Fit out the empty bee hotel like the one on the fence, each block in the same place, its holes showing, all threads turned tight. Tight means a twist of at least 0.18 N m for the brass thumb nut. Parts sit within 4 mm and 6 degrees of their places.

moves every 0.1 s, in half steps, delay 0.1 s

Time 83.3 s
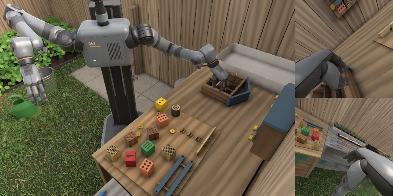C543 R368657432500600500537500407096t517487622i529606623m506607625r482607621e312604531 L590707481505600502424502565018t516471623i525436625m506436625r487460566e527690567

L460500404498500504500
L462500405498498504500
L462500405499498502500
L461498403499498502500
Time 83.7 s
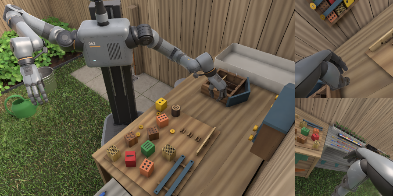C543 R368657432500600500537500407096t517487622i529606623m506607625r482607621e312604531 L581707460503600502424501565018t516471623i525436625m506436625r487460566e534692552

L461498403e527496422
L463500404499498502500
L463500404
L463498404
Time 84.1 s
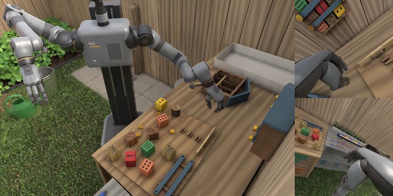C543 R368657432500600500537500407096t517487622i529606623m506607625r482607621e312604531 L573707439501600502423500564018t516471623i525436625m506436625r487460566e539691534

L462498405497498501500
L460502404
L463514411498498504500
L471534426
